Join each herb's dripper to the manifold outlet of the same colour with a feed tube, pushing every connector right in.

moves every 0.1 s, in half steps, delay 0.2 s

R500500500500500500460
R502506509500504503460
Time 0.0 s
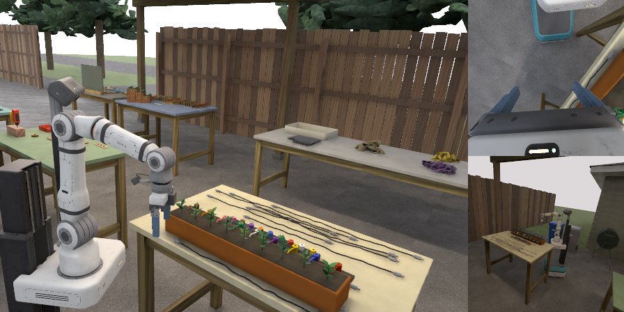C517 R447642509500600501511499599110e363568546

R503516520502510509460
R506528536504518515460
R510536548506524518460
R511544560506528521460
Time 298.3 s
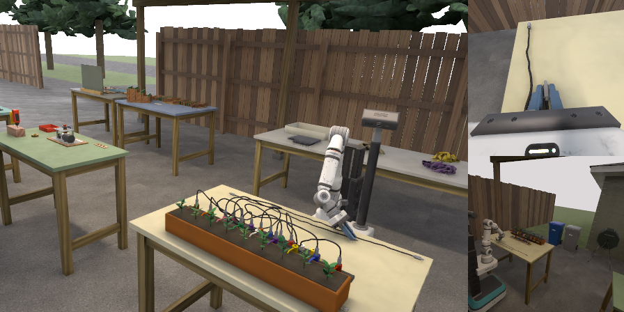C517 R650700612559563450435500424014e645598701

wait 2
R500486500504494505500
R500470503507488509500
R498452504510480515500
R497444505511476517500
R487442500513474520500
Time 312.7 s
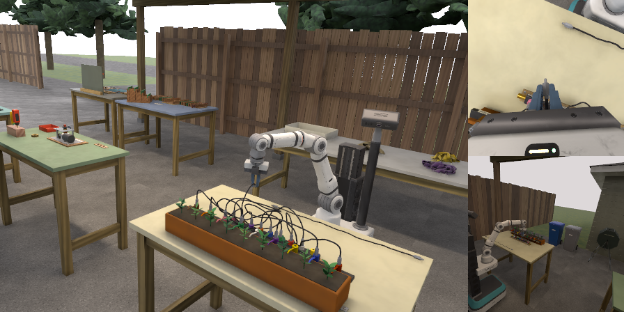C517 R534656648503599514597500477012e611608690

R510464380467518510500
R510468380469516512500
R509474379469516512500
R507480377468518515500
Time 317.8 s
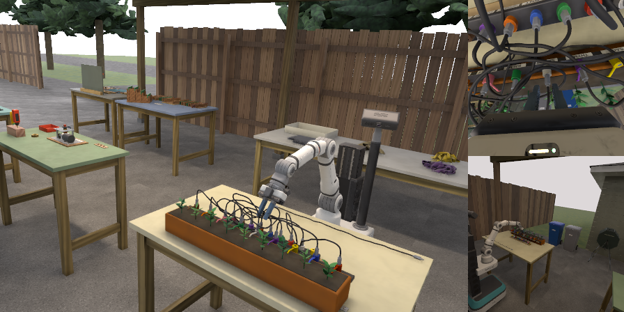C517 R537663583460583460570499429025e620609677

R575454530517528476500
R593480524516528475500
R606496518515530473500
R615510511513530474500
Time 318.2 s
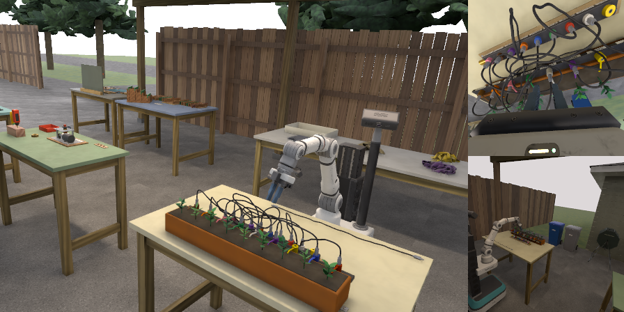C517 R548649590467592478555500417025e623608677

R620520507512528473500
R623526507511528471500
R623528507509528473500
R623528505508528471500
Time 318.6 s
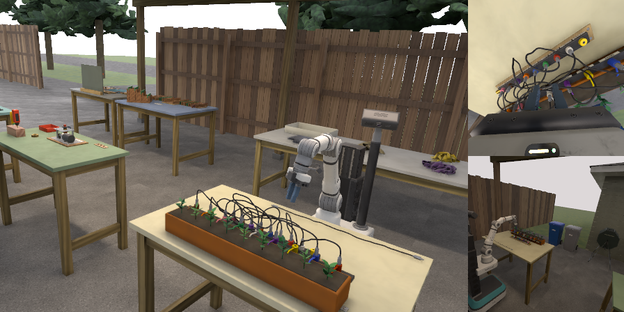C517 R570649593480598492538500407025e629607677

R625530503506526472500
R622532503505528471500
R623530505502528470500
R622530503502528470500
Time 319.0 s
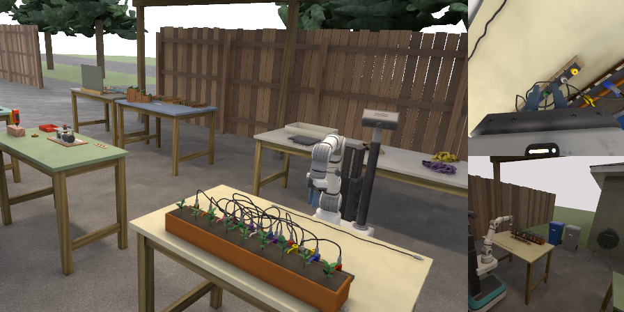C517 R594655594498600500519500402025e635605679

R621530501502528470500
R622532500499528470500
R620532500496528470500
R621532501495528471500
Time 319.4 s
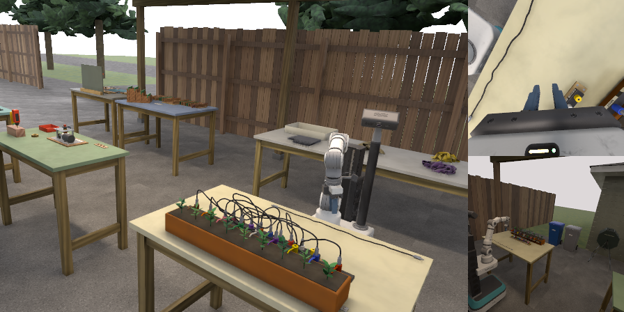C517 R619660595516599500499500400025e640603683

R621532499495528471500
R620530497493528472500
R620530497492528471500
R618530498491528472500
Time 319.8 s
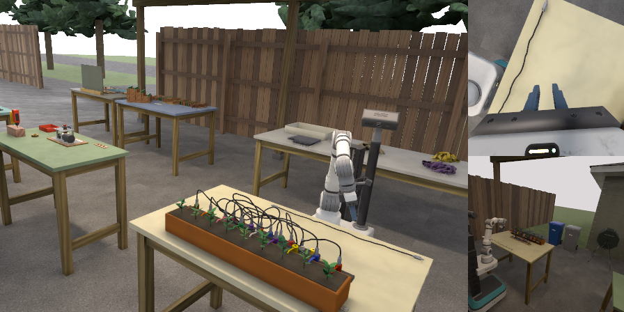C517 R642667595534594493480500402025e645601689

R617532497489528473500
R617530497487528474500
R616530495486528473500
R611530492485526474500
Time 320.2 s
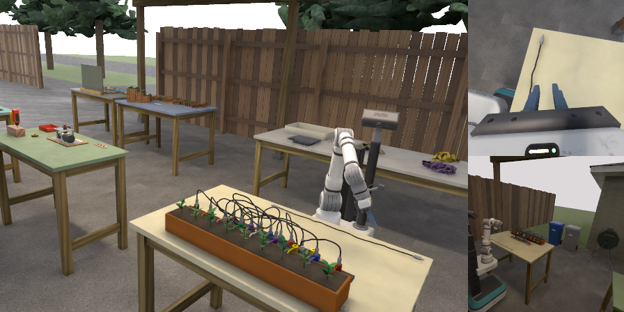C517 R666673595548585480461501408025e649599696

R601534489484526477500
R580540482487524480500
R557546475486520483500
R536546472489516486500
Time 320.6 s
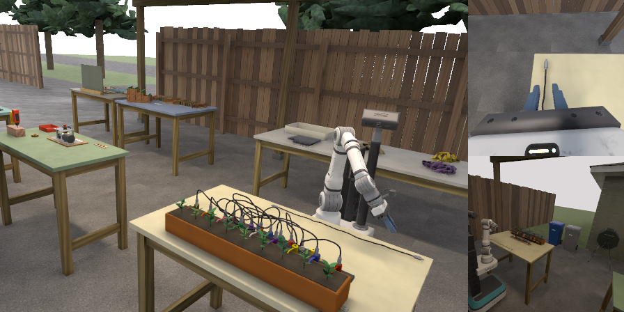C517 R688679593556574463445500416025e651598700

R524538476491514489500
R512522486
hold
hold
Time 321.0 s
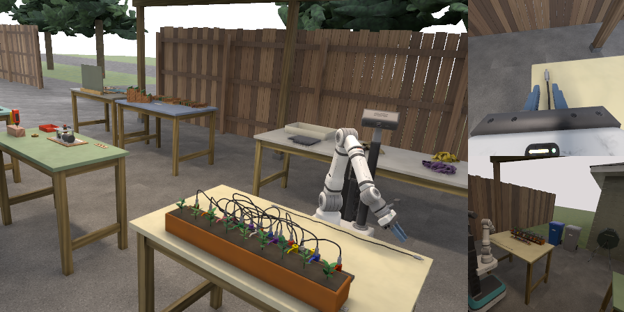C517 R697688589558565451435501424025e653599695

R500500500
hold
R508506494
R520514484500498500500
R535526470499496498500
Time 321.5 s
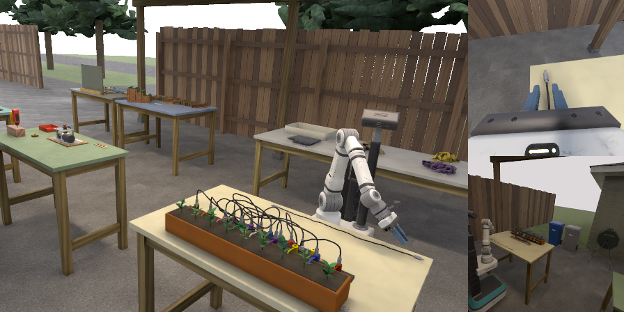C517 R698689588558564450434501425025e653599694

R544532463499496498500
R546534461499496498500
R541534468498496501500
R525532477498496501500
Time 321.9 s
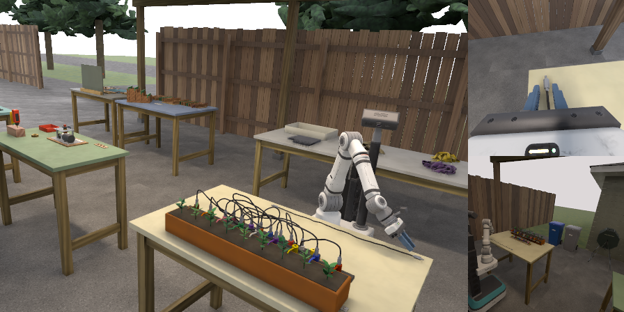C517 R705694582559564451436501423025e656601686

R513528490
R502520499
R498510501
hold
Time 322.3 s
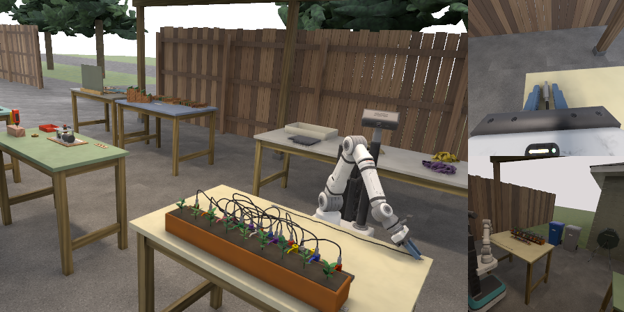C517 R709700578560564452438500422025e659604678

hold
R498502501500500500475
hold
hold
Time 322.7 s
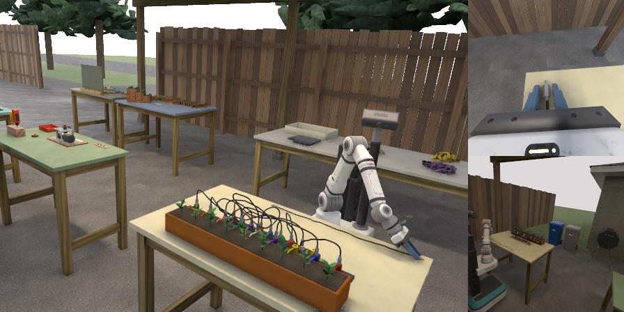C517 R709701578561563452438500422025e659604677

hold
R499502498
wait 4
R489492486504494505500
R476482473507488509500
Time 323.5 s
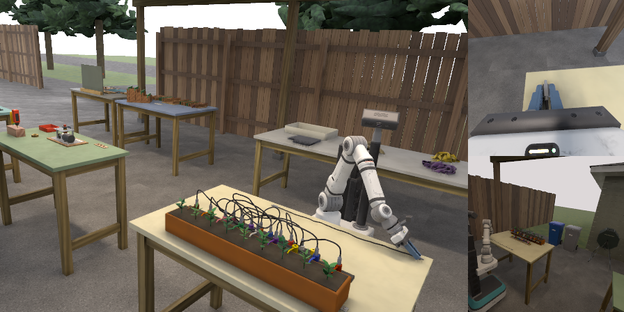C517 R709701579561563452438500422014e659604677

R462470459511482514500
R454464452512478519500
R447456442512474521500
R442454439511472524500
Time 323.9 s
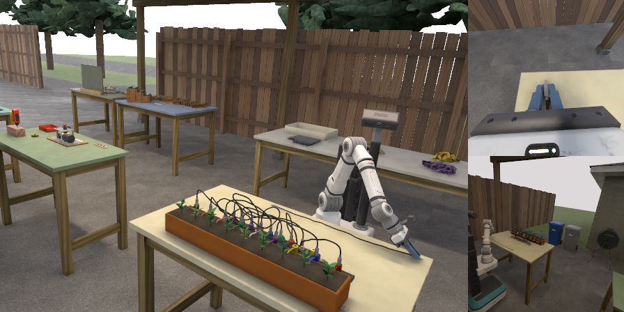C517 R705698574561568459444500417014e658606674

R437454443511472527500
R432454449511472527500
R427452463509472528500
R425452475508470527500
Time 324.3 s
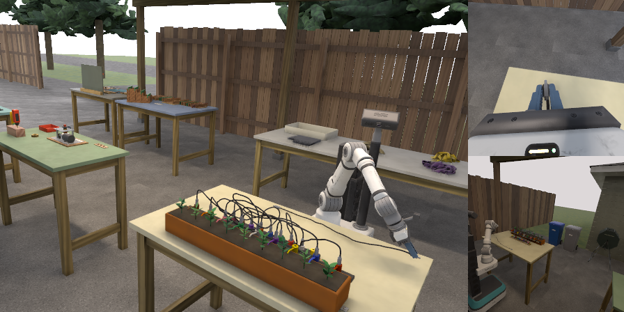C517 R694689562555580476460500408014e655611664

R420452492507470528500
R413452505505472526500
R407452517504472528500
R405454524502470529500
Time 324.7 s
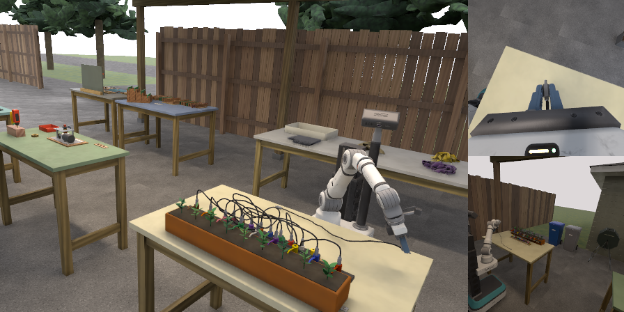C517 R679679557542590491480500402014e653617655

R403456526502470529500
R403456526499470528500
R400458525499470528500
R400462525497470528500
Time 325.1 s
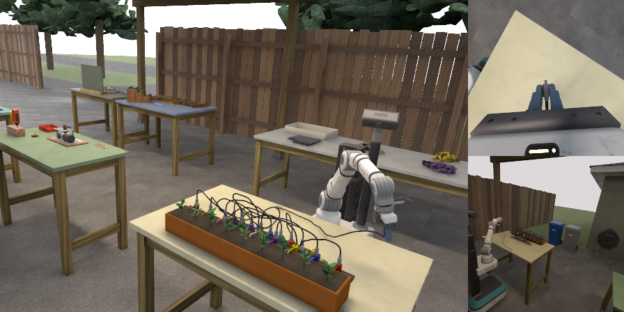C517 R660670561526597500500500400014e649617654

R399464524497470528500
R397464525494470528500
R399468524492470529500
R396470523491472527500
